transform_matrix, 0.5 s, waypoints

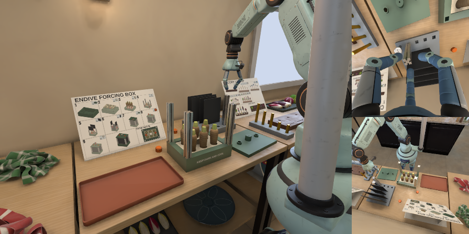R 477 -189 282, -1 0 -100, 73 68 -1, 40, tips 0 -28 147, 24 14 147, -24 14 146. Base. Camera -180 585 449, 80 -50 -34, -54 -84 0
matrix: -0.683 0.730 -0.014 0.477 0.730 0.684 0.004 -0.189 0.013 -0.007 -1.000 0.282; gripper: 0.040; thumb: 0.000 -0.028 0.147; index: 0.024 0.014 0.147; middle: -0.024 0.014 0.146
base: 0.000 0.000 0.000

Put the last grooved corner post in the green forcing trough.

matrix: -0.684 0.730 -0.007 0.499 0.730 0.684 -0.002 -0.209 0.003 -0.006 -1.000 0.246
